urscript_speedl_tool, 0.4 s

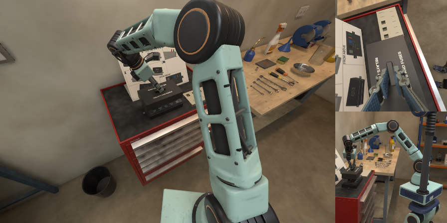R -45 453 556, 43 87 24, 48 0 -88, 15. Camera 609, 0 76 65, 100 0 0

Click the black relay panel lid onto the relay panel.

speedl(in_tool([-0.014, -0.010, 0.073, 0.00, 0.00, 0.00]), a=5)
rq_move(255)
